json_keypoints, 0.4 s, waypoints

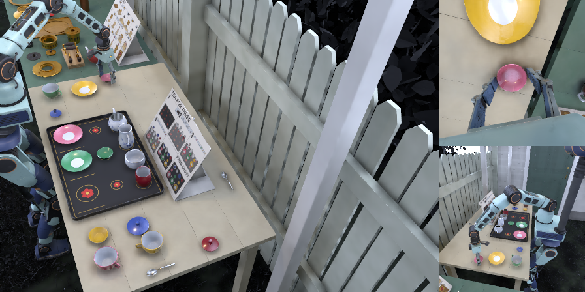R 516 329 27, 0 0 -100, -46 89 0, 79. Base. Camera 126 -1606 1443, 36 61 -70, 90 -44 9
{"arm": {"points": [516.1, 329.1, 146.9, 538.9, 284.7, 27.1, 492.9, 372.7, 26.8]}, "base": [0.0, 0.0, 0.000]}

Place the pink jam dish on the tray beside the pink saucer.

{"arm": {"points": [516.1, 328.2, 145.9, 535.1, 291.1, 26.0, 496.8, 364.3, 25.8]}, "base": [0.0, -0.1, 0.000]}
